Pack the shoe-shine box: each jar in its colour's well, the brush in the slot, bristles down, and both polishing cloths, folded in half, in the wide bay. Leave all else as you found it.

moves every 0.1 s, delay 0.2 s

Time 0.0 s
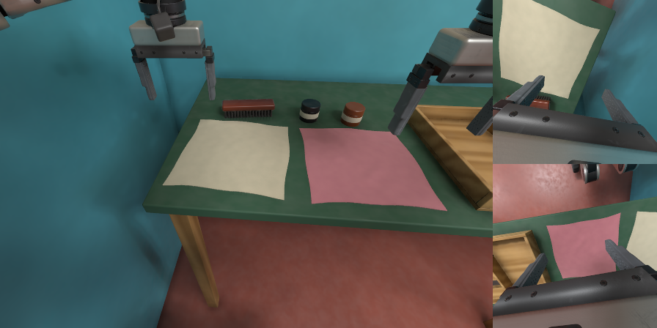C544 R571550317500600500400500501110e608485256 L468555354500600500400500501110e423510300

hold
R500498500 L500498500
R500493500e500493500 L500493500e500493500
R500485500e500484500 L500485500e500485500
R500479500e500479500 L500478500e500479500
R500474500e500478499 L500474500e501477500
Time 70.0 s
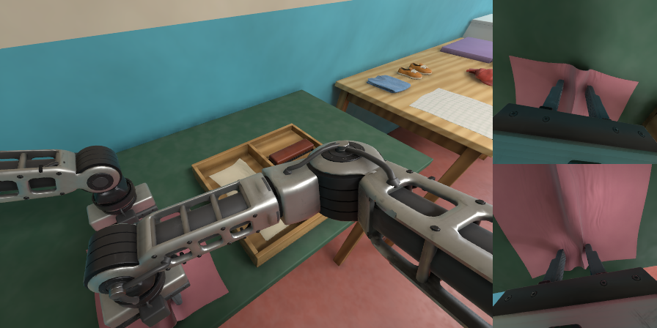C544 R463620278500600501584500555032e531554297 L439620314500600500584500555032e384538276

R501502500499500499490 L500502500500500500490
R501502500500500500490 L499502499500500500490
R501502500500500500490 L499503500499500500490
R501502501500500500493 L499503500499499500493
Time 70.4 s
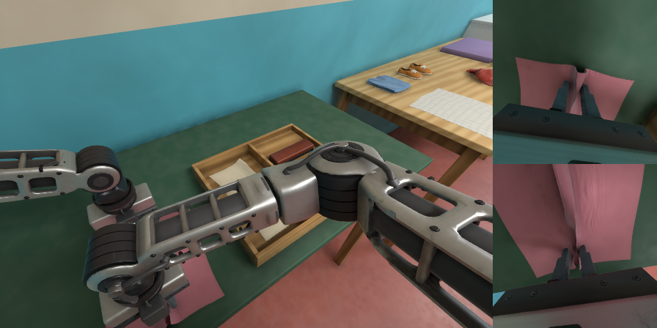C544 R463620277500600500583500555013e531554297 L439620314500600501584500555014e385538276

L499502500500499500493
L499502500500500500500
R501502500 L499503500500500500495
hold
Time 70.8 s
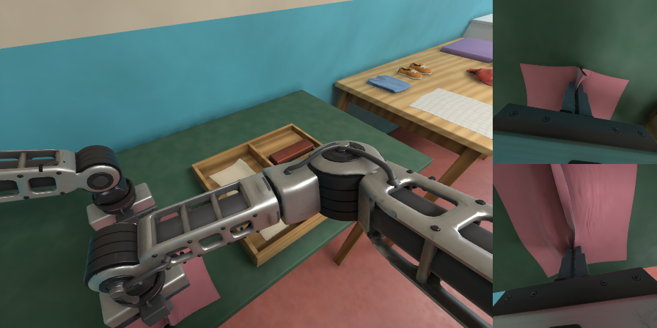C544 R463620278499600500583500555004e531554297 L439620314500600500584500555003e384538276

hold
R501502500500500499500
hold
hold
hold
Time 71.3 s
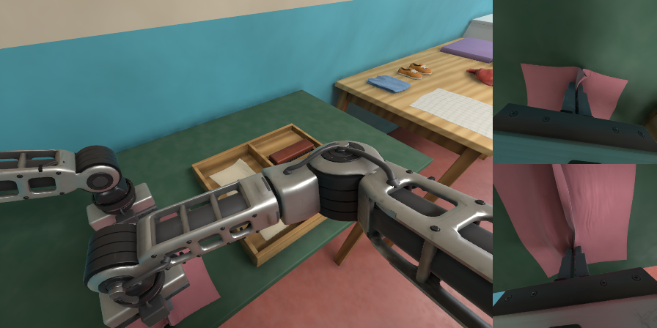C544 R463620278500600500583500555004e531554297 L439620314500600500583500555003e384538276

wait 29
R501490501501500499500 L500490501501500500500
R501476502 L501476501e496489496
R501462501502500499500 L502462502502500499500e494482494
R502455501502500499500 L502455502502500499500
R502451502502499499500 L502451503502500499500
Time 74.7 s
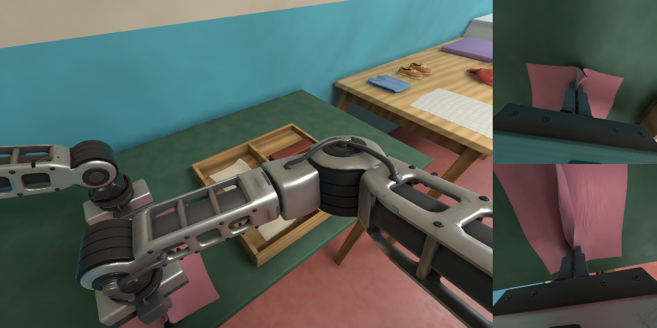C544 R463613278501600501584499555004e531549298 L440613314500600501583499555002e383534274

R504451505502499498500 L504451505502500499500
R510455512 L510455511502500499500
R516461520501500499500 L516461519501499499500
R524474529502500499500 L524474529501499499500
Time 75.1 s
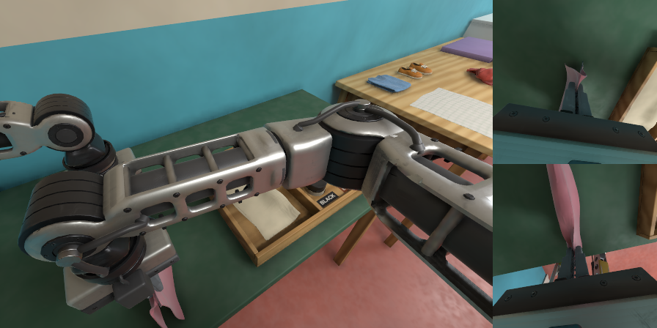C544 R465592280503600505583495556004e532538301 L441592316502600505583496555002e382527273

R529486534502499499500 L529486535502500499500e526490531
R532494537502500499500 L531495537502500499500
R532500537502500499500 L532500537503500499500
R531507533502500498500 L531507532503500499500
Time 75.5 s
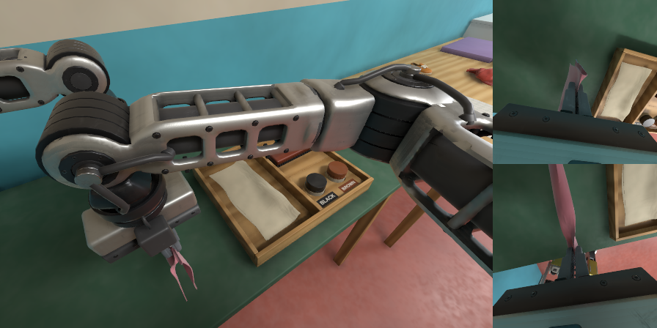C544 R475582292504600507583493556004e546533304 L452582328503600507583494556002e393524285

R529512528502500498500 L529512527503500498500
R528517522502500499500 L528517522
R527520519502500499500 L527520520503500499500
R527520518502500499500 L527521518503500499500e526508515
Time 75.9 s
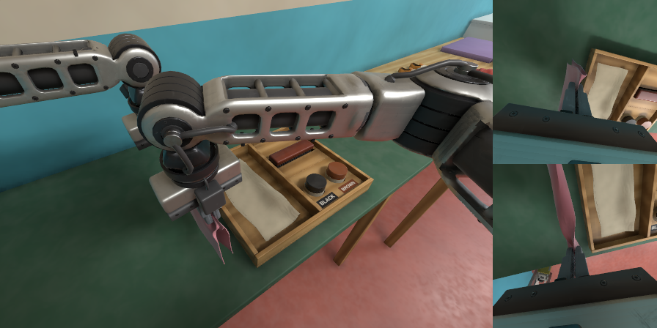C544 R488586305506599510583490555004e559534305 L465586341505599510583490555002e405526295

R526519517502500498500 L526520517503500499500
R525519517502500499500 L525518517
R524518517502500499500 L524518516502500499500
R523518515502500499500 L523518515502500498500
